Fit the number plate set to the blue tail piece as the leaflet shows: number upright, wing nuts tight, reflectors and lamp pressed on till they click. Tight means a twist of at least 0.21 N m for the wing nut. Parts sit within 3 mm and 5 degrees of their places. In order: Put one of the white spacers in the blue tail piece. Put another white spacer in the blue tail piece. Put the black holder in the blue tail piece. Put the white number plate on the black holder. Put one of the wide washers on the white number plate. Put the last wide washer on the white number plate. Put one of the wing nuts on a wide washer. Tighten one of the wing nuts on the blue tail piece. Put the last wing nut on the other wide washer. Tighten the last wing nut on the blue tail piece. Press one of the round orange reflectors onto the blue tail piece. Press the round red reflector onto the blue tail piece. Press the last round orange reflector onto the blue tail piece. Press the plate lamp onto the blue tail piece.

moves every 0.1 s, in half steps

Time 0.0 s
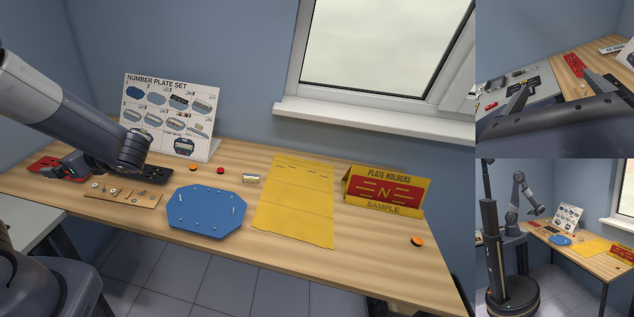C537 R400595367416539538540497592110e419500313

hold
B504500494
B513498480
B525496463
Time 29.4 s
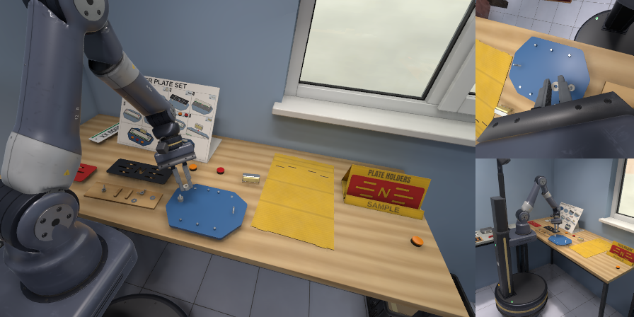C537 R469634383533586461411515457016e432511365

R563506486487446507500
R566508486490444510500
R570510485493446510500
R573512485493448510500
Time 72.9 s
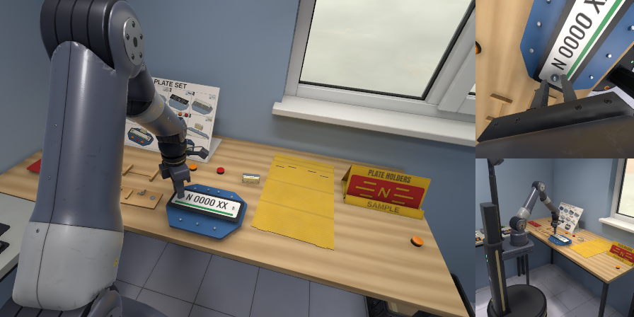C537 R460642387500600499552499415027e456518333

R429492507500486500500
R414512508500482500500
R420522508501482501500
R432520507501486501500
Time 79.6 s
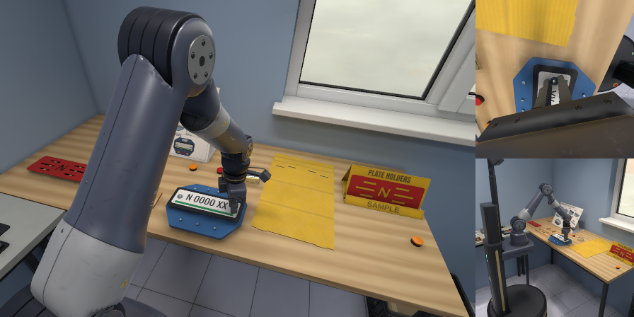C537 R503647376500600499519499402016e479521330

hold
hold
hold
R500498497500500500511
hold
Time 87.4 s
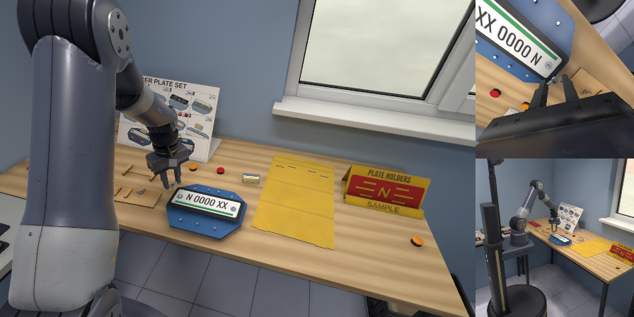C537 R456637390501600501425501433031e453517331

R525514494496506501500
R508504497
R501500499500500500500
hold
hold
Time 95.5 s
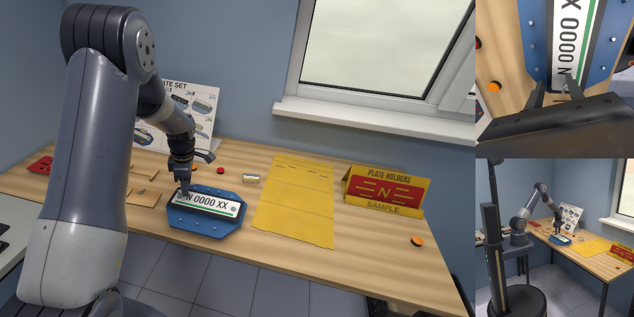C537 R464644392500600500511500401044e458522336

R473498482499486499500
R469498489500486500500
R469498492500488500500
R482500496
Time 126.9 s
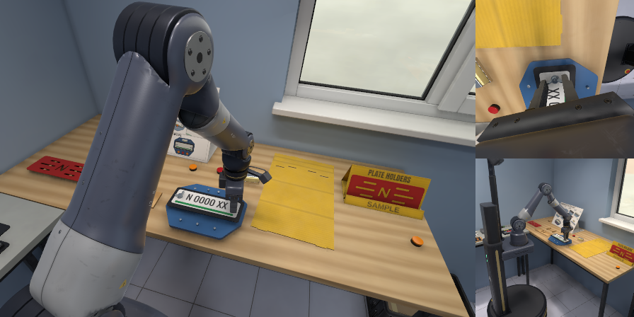C537 R503644376500600499488499401030e479520328

R500500497500580500500
R499500499500568500500
R499500499500564500500
R499500499500564500500
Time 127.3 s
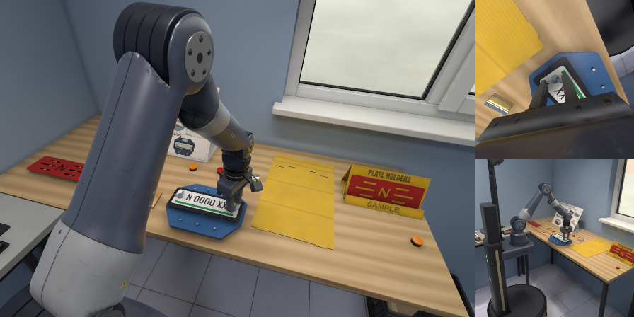C537 R503644376500600499440499420030e479520329

R500500497500566500500
R500500497501562501500
R499500499501546501500
R499500499500532500500
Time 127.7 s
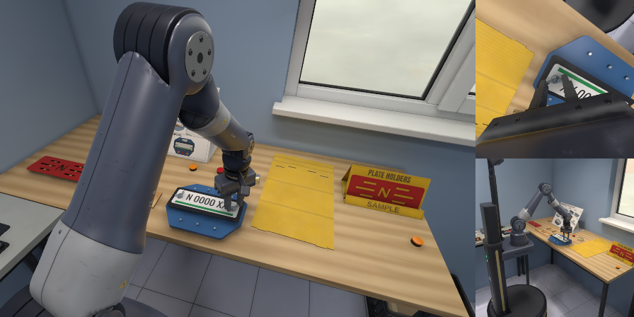C537 R503644376500600499414500449030e479520328

R499498499500498500500
hold
hold
hold
hold
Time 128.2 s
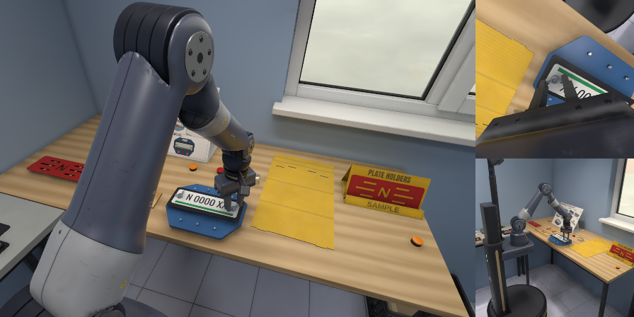C537 R503644376500600499415499447030e479520328

R501498499500506500500
R501498499500514500500
hold
hold
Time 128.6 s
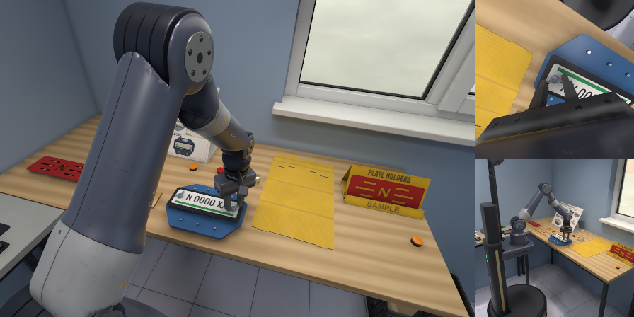C537 R503644376500600499413499451030e479520328

hold
hold
R500498500500504500514
hold
hold
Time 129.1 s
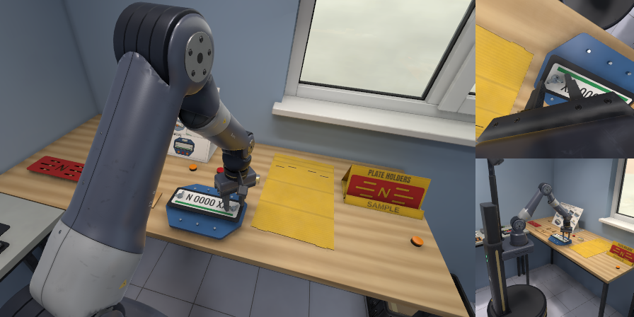C537 R503644376500600499412499452044e479520329

R500500497
hold
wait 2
R499474499500498500509
R497452500501496499500
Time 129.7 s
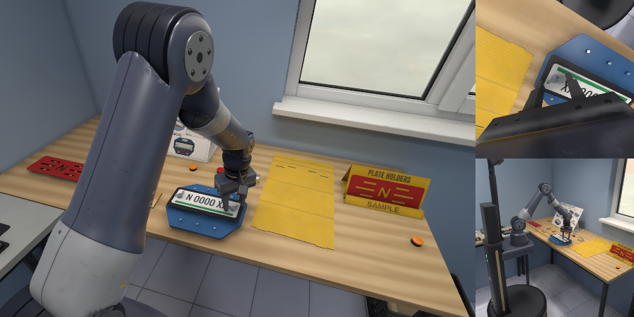C537 R503642376500600499412499452050e479519327

R487446513498484490500
R474454530494470483500
R464466543493462476500
R460480550494458469500
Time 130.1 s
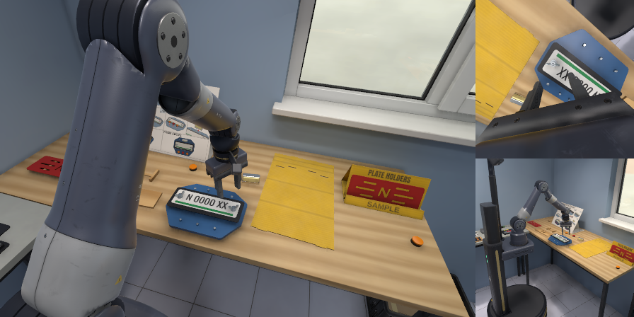C537 R499632382512599497424507436053e470516326

R458488549497456466500
R461492546498456465500
R464494543497456463500
R464496543495458462500
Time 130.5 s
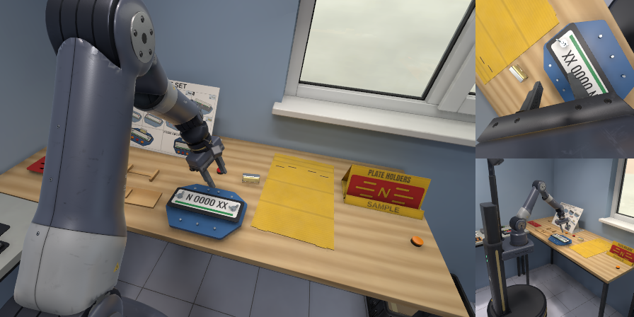C537 R490630393538592503454522414053e459517331

R465496542494458463500
R465498542492456465500
R465498542492454468500
R464500543490454470500
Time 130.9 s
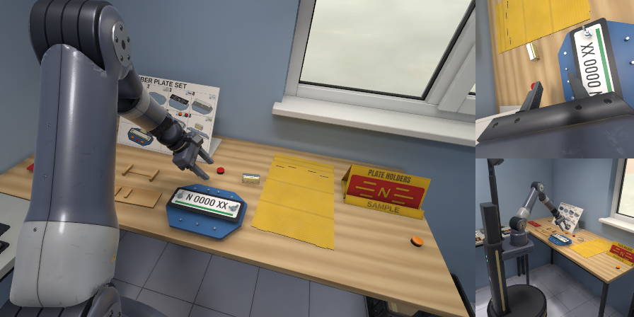C537 R482630403559580515492524403053e450521336

R464502546488454475500
R464508546487452476500
R464512546486448480500
R463518547486446486500
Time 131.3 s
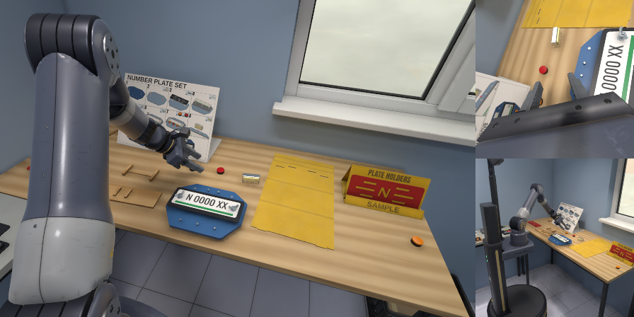C537 R474632414564571530531512406053e443526341

R461522549487448490500
R461528549487450493500
R464532543491454497500
R468530539496460499500
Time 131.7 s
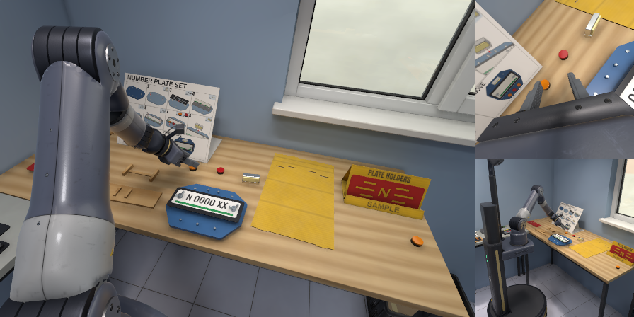C537 R465638424553571546565501424053e442531345

R471528536499468499500
R475524532501476499500
R486514517503486500500
hold
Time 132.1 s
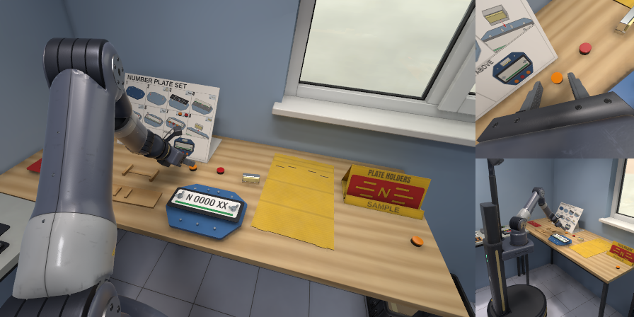C537 R459644431544571555578500437053e441535348

hold
R501498496
hold
R507504504500500500490
R517514514
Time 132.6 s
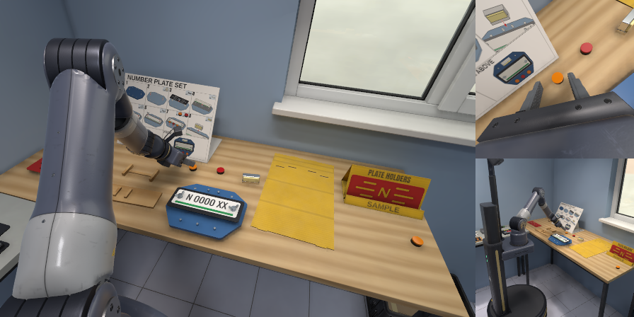C537 R460644431544571555578500438052e441535348

R522524518500502500500
R520526517
R514524511
R509520506
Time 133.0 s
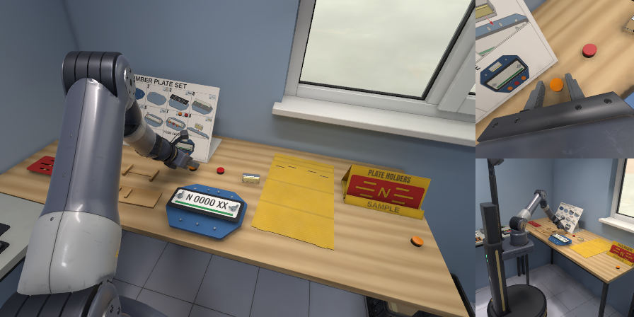C537 R464650435545571555577500437043e443541352

R504516501
R501514499
R501508499
R501502499
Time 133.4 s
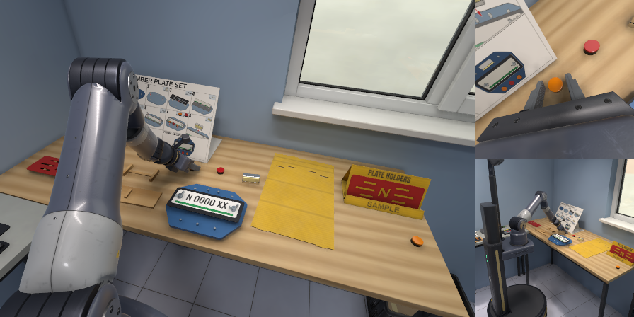C537 R464654436545571555577500437043e443543354

hold
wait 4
R503496497
hold
hold
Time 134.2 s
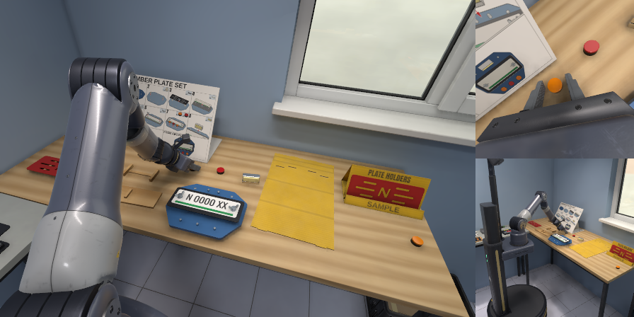C537 R465653436545571555578500437043e444543354

R500498497
hold
R500498497500500500460
R501498499500500500460
R501498499500500500460
R501498499500500500467
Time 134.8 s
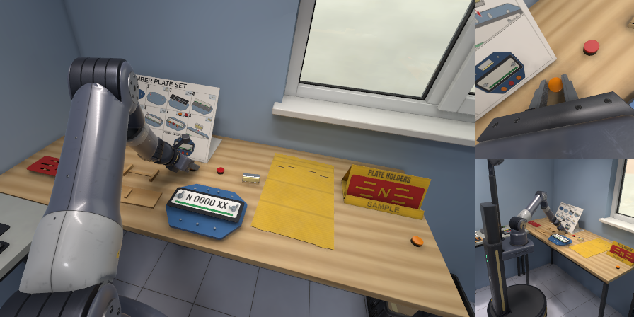C537 R465653436545571555578500437029e444543354

hold
hold
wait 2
R500476497
R501452496
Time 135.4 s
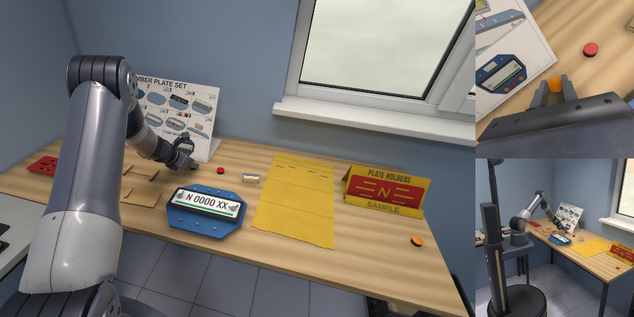C537 R464650436545571555578500437029e444542353

R500432489
R500424477
R498424451
R497434422
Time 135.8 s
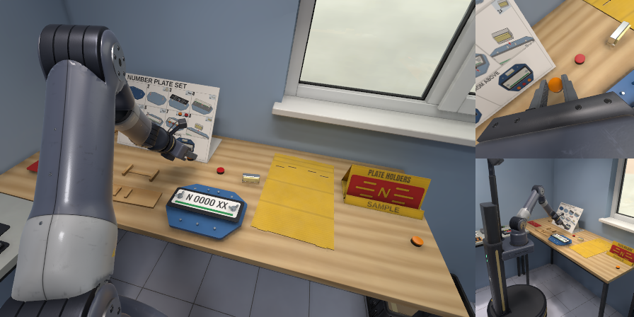C537 R464634428545571555578500437029e444529344

R496456401
R495478390
R495492384
R495502384
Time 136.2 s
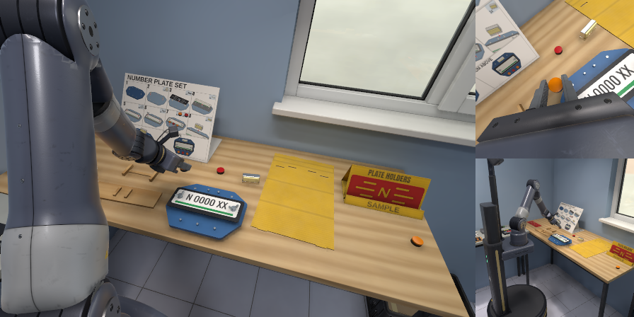C537 R463630404545570555578500437029e443516330

R495510384
R495516384
R495524390
R495532395497500500500
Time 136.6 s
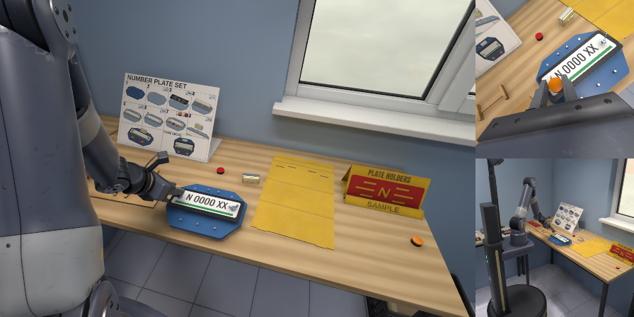C537 R461634379545571555578500437029e441512323

R496536412
R497536431
R498532445
R499526455
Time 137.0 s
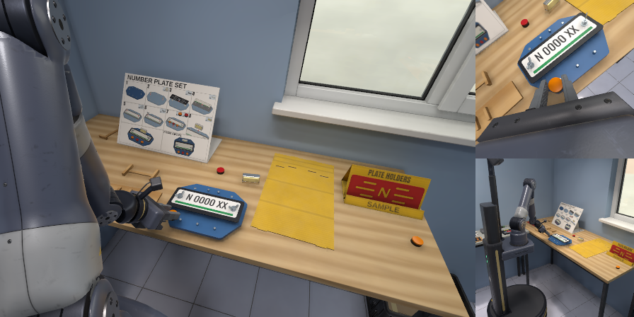C537 R461641365545571554578499437029e437515326

R501514476
R501504493
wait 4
R501500499
hold
hold
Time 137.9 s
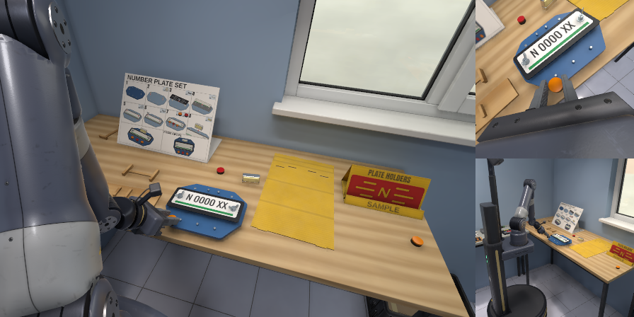C537 R461642363545571554578499437029e435516328

R511504511
R520506519
R522506521
R517504517
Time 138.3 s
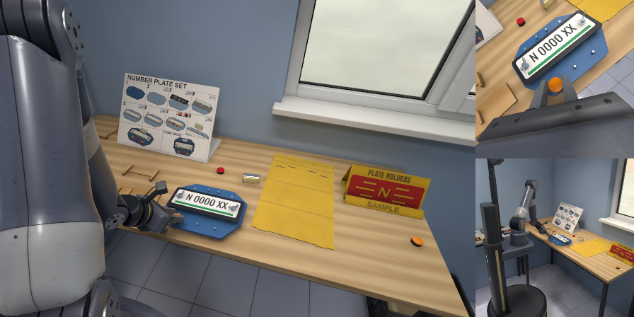C537 R464644366545571554578499437029e439517330

R513508513
R507510507
hold
hold
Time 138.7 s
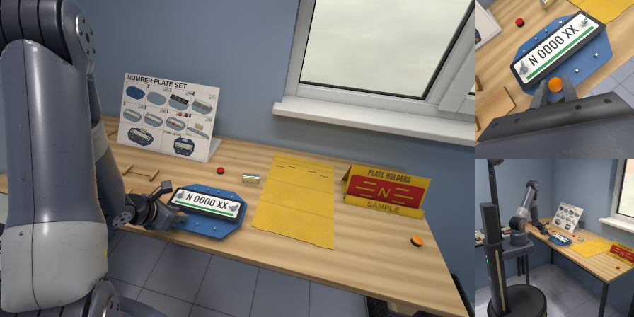C537 R465645368545571554578499437029e440519333

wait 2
R501500499
R501504499
R501508499
R501510499
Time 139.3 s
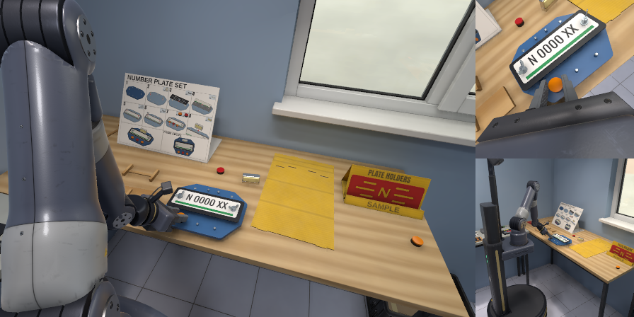C537 R465646368545571554578499437029e440520334

R501512499
R501510499
R501512499
hold
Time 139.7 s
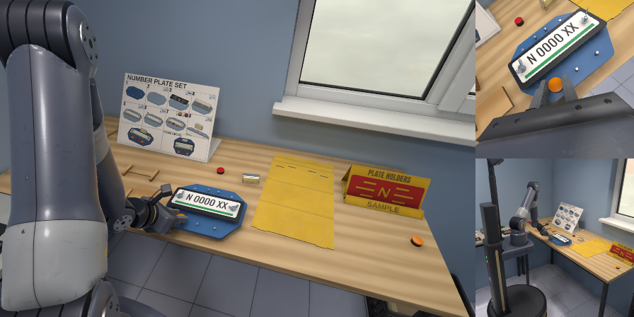C537 R465647368545570555578500437029e439522336

R501500499499500501500
hold
hold
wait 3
R501508499497500500500
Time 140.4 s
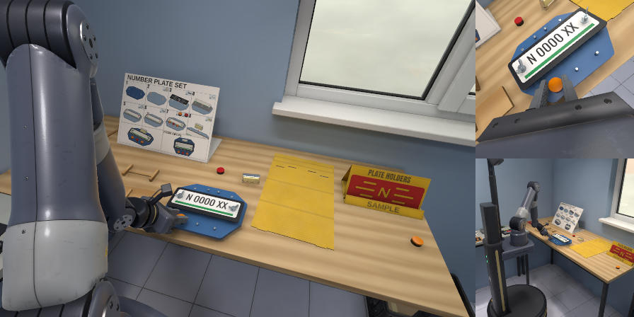C537 R465647368545570555578500437029e439521335

R501514499
R501518499496500501500
R501522499
R501524499
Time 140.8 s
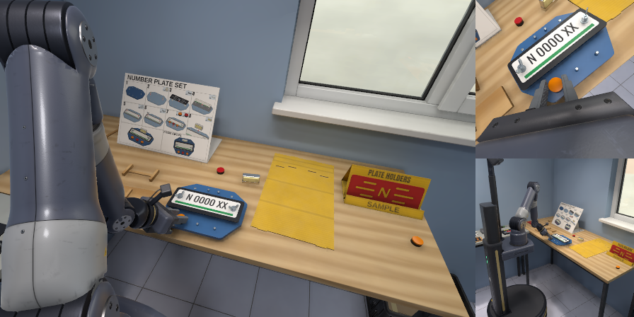C537 R465648368546570555578499437029e439522336

hold
R501522499
hold
R501514499
R501508499
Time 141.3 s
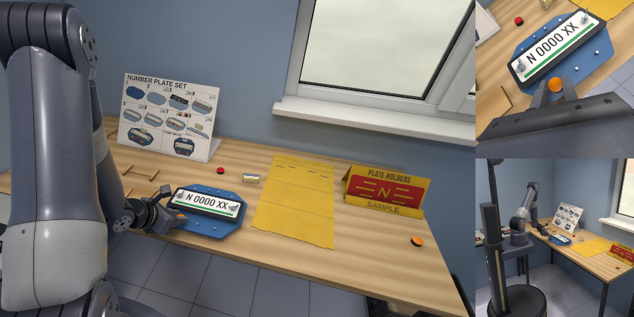C537 R465648368546570555578499437029e439522336

R501502499
R501498499
R501496499
hold
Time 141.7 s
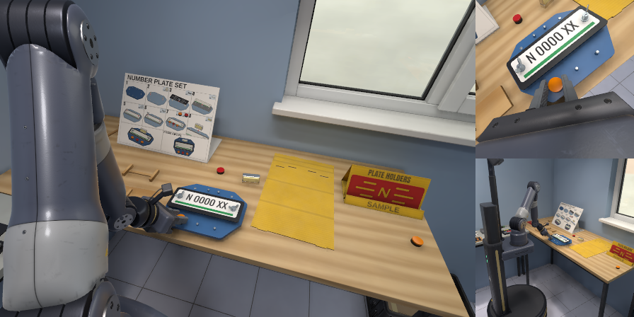C537 R465648368545572553578499437029e440521335

hold
R501498499
hold
hold
hold
R501500499500500500500
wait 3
R501500499500500500510
R501500499500500500508
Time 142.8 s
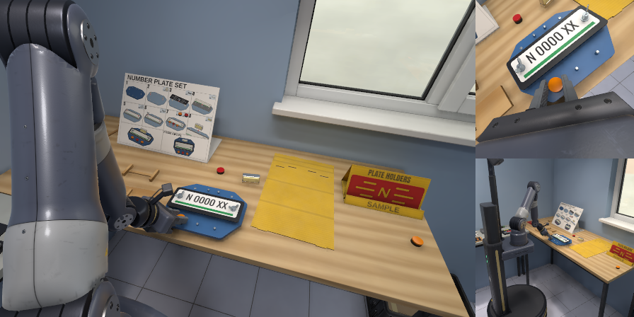C537 R465648368544572554578499437031e440521335

hold
hold
hold
hold
R501476499500500500506
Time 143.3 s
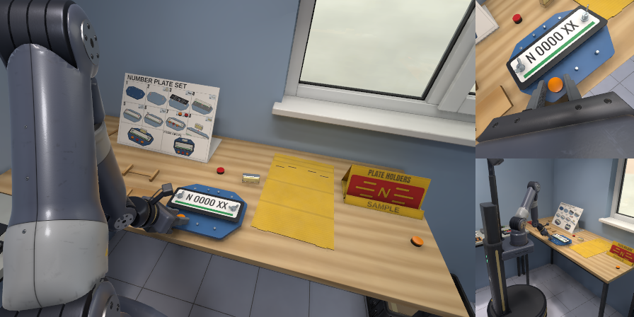C537 R465647368545572553578499437037e440521335

R503452503
R509448520500502500500
R518456542500504500500
R527466570501506499500
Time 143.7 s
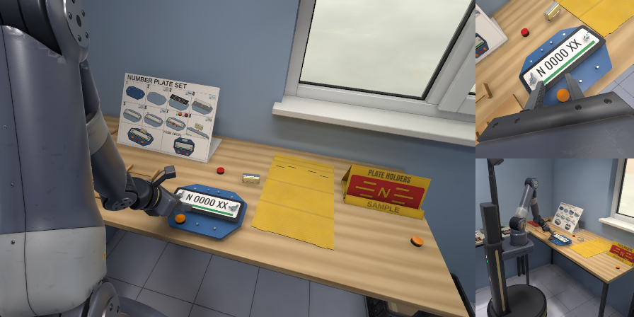C537 R468637375546572553576499435043e443513325

R535476593503508500500
R540488600501510501500
R540494603500510500500
R538498604501510499500
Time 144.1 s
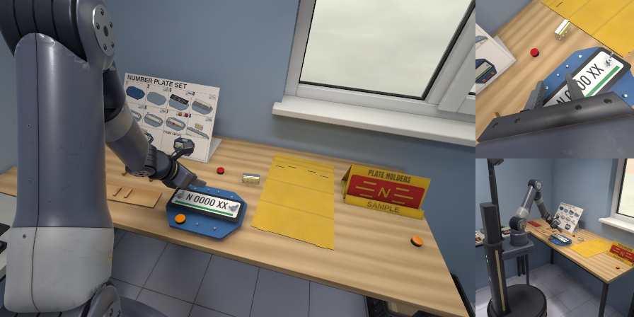C537 R476635398550571549571499430043e449516330

R540506603503508500500
R538516596503508500500
R534524589501508499500
R528530577500506500500
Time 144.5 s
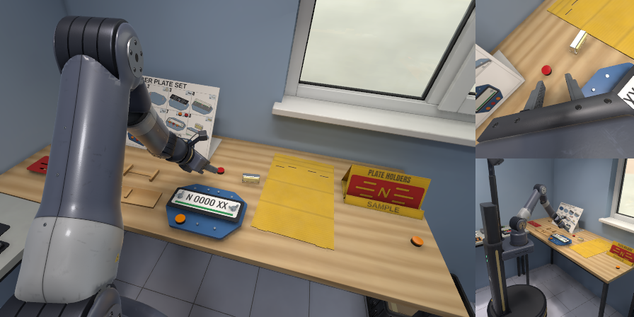C537 R484639419553571547567499425043e452526342

R524530562500504500500
R521526548501502499500
R515520537501502499500
R507510518
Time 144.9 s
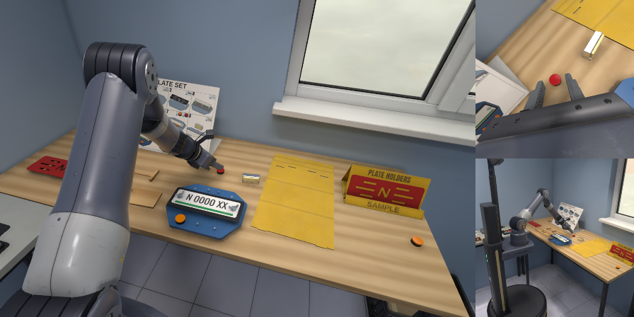C537 R488645429554571545565499424043e454536349

hold
hold
hold
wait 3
R500496497
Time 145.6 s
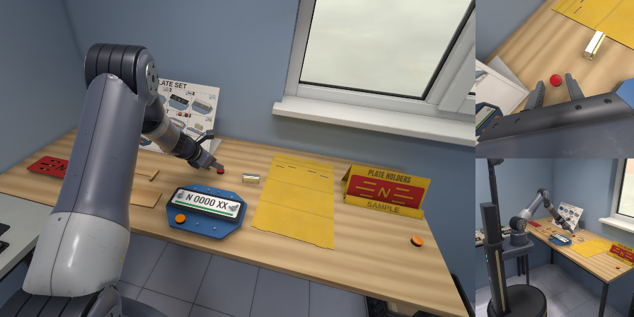C537 R488645429554571546565499424043e454537350

hold
hold
hold
R510510507501500501500
R519520515
